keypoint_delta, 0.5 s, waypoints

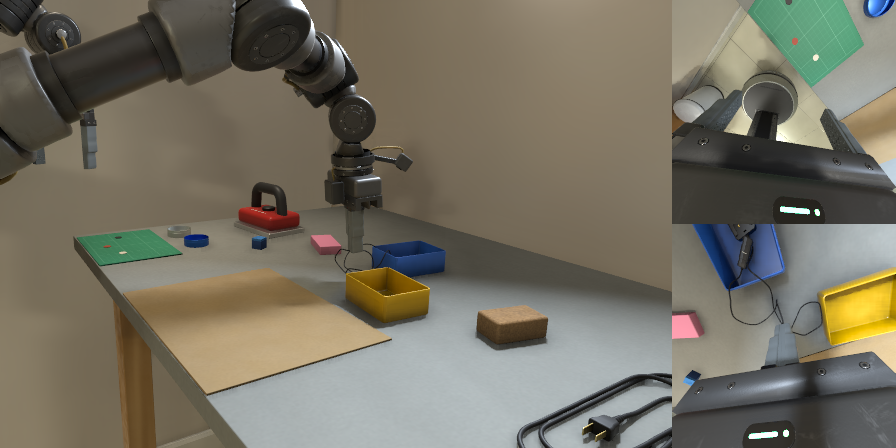R 39 238 863, 7 100 6, 40 2 -92, 0. L -480 120 953, 0 100 0, 93 0 -37, 110. Camera 1153, 1 23 97, 100 -3 0

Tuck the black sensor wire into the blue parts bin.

R576513557524496516524497516 L499500500
